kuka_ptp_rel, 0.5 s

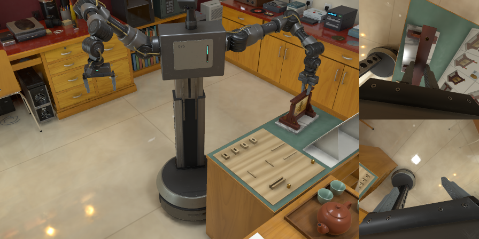R joints -15 137 18 107 -71 42 129, 421 -471 544, 0 0 -100, 0 -100 0, 110. L joints 75 119 -105 100 -61 3 17, 92 711 212, 0 0 -100, 80 59 0, 25. Torso joints 852. Base. Camera 1785 -225 1332, -80 7 -59, 11 99 -3

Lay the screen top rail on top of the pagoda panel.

L: PTP_REL {A1 0.69, A2 -0.89, A3 -2.87, A4 -0.89, A5 2.21, A6 -0.38, A7 -0.17}
L: GRIP(0.0)
